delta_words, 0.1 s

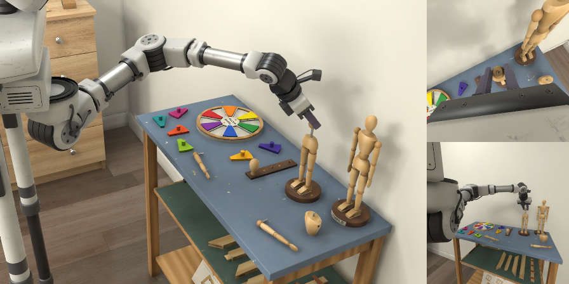R 309 742 1307, 62 77 15, 24 0 -97, 26. Base. Camera 993, 2 53 85, 100 -4 0

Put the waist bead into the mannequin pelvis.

R down 13 close 26
